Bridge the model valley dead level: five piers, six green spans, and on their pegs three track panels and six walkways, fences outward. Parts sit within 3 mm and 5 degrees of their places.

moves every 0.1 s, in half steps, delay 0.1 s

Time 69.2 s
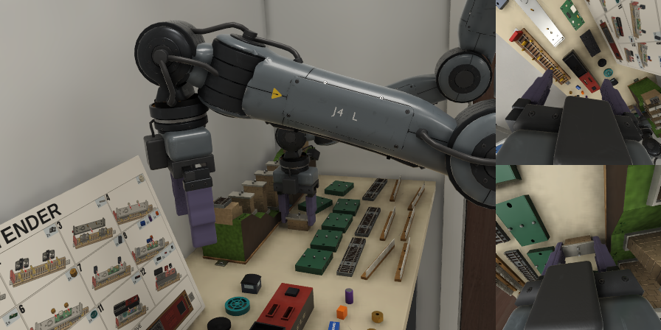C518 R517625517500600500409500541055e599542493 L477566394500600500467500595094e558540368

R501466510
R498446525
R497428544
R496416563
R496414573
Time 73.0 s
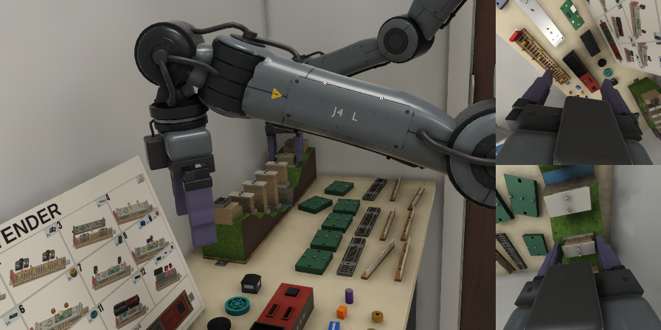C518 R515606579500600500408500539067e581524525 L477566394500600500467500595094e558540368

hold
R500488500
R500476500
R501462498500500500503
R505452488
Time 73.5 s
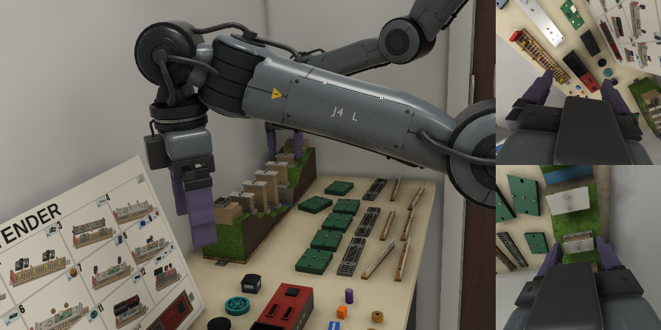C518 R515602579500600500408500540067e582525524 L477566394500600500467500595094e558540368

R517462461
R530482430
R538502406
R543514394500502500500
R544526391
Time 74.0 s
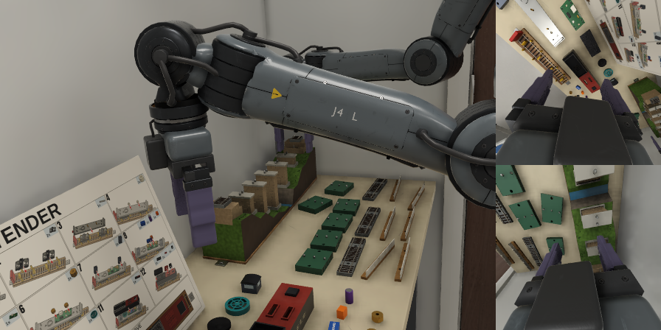C518 R522596563500600501408500540070e591536510 L477566394500600500467500595094e558540368

R545536393498502499500
R541544396
R540552399
R539556403500502500500
R539554409
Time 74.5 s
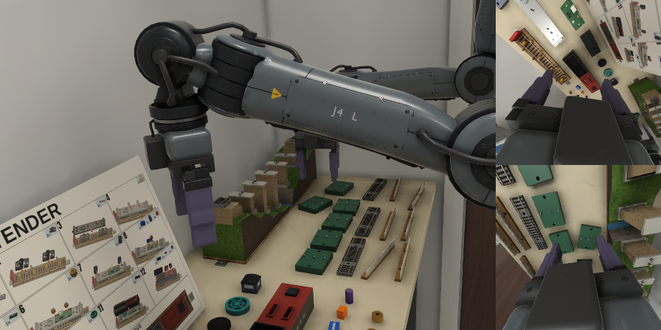C518 R533607534500600500409500541070e610544492 L477566394500600500467500595094e558540368

R532550424
R522548443e534500481
R512538468
R505526486
R502512500
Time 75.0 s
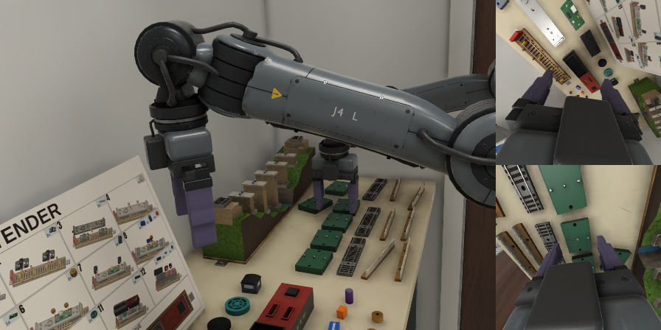C518 R540620518500600500409500542070e622544486 L477566394500600500467500595094e558540368

hold
hold
hold
R500504498
R498510499
R498516499
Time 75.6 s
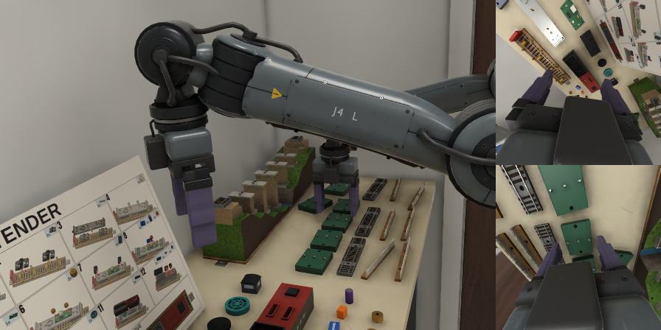C518 R540621518500600500409500542070e622544486 L477566394500600500467500595094e558540368

R500522500
R500526500
R500524500
R500518500
R500512500500500500474
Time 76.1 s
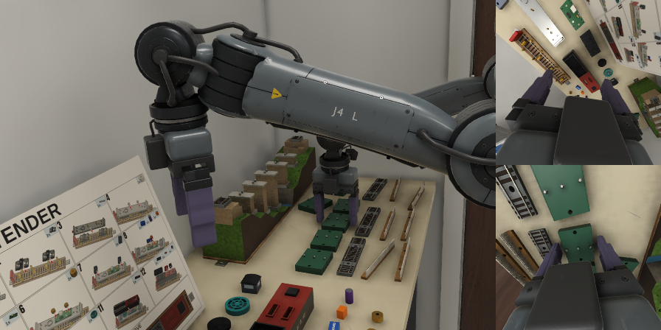C518 R540628518500600500409500542070e620544488 L477566394500600500467500595094e558540368

hold
hold
hold
hold
hold
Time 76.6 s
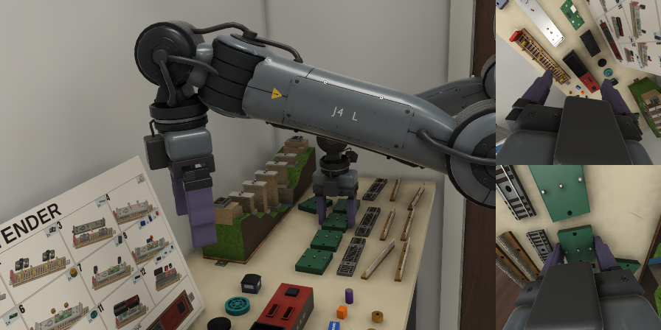C518 R540629518500600500409500542054e620544488 L477566394500600500467500595094e558540368

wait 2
R500498500
R500490500
R496476499
R480460495
R458448488
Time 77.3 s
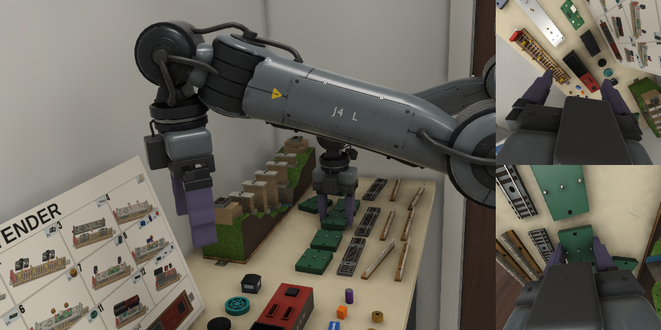C518 R539626517500600500409500542053e620544488 L477566394500600500467500595094e558540368

R433438482
R414432479
R407430476
R405432475
R402436474500498500500
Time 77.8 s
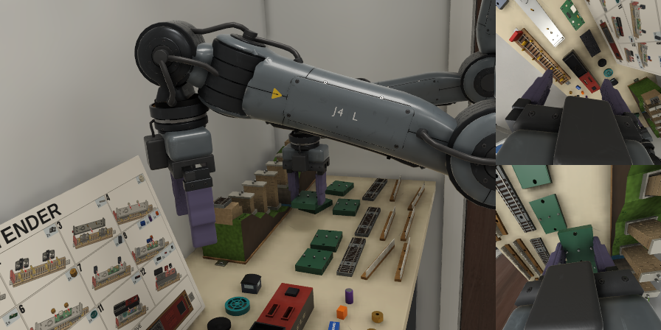C518 R520609513500600500409500542053e607543489 L477566394500600500467500595094e558540368

R400438472
R398446473
R398456475
R409470476500498500500
R427486480
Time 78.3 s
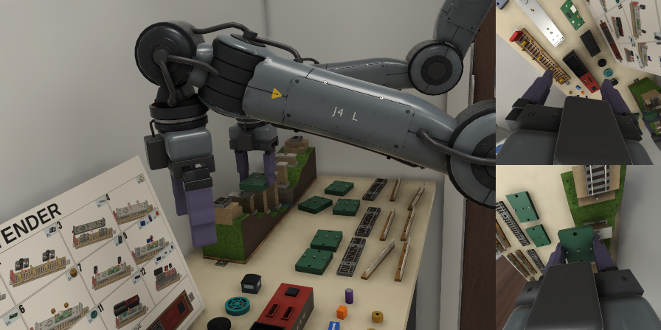C518 R492593505500600500409500541053e582535492 L477566394500600500467500595094e558540368

R458504488
R482514494499500502500
hold
R500502500
hold
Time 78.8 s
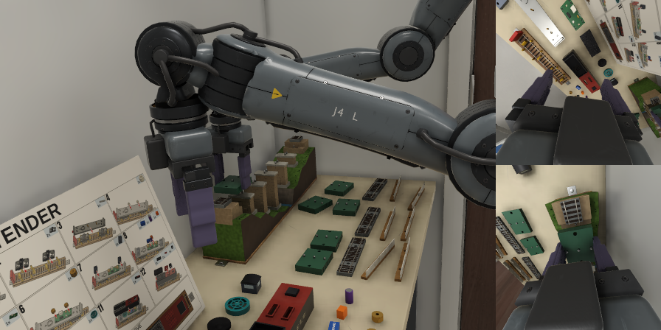C518 R482594502500600500408500540053e571529492 L477566394500600500467500595094e558540368

hold
R500504500
R498508499500498500500
R498512499
R500514498
